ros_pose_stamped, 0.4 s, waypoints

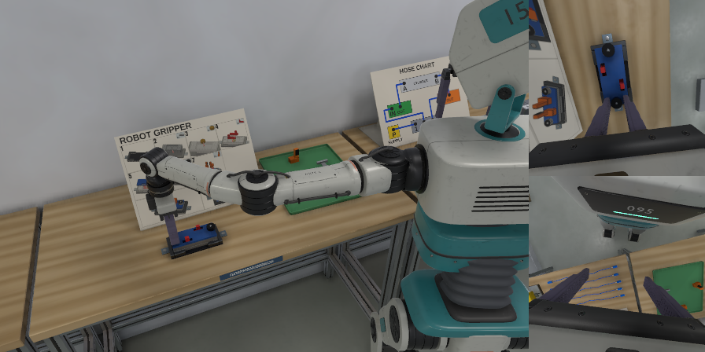R 290 -22 320, 0 0 -100, 0 100 0, 128. L 106 810 52, 0 0 -100, -93 -37 0, 31. Base. Camera -736 478 868, 81 5 -59, 3 -100 -5
right_pose: {position: {x: 0.2903, y: -0.0216, z: 0.3203}, orientation: {x: 0.000, y: 1.000, z: 0.000, w: 0.000}}
right_gripper: {position: 0.1280}
left_pose: {position: {x: 0.1065, y: 0.8102, z: 0.0518}, orientation: {x: -0.829, y: 0.560, z: 0.002, w: 0.001}}
left_gripper: {position: 0.0308}
base: {forward: 0.0000, left: 0.0000, turn_left: 0.000}

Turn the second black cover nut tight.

right_pose: {position: {x: 0.2903, y: -0.0219, z: 0.3205}, orientation: {x: 0.000, y: 1.000, z: 0.000, w: 0.000}}
left_pose: {position: {x: 0.1075, y: 0.8095, z: 0.0520}, orientation: {x: -0.993, y: 0.116, z: 0.000, w: 0.001}}
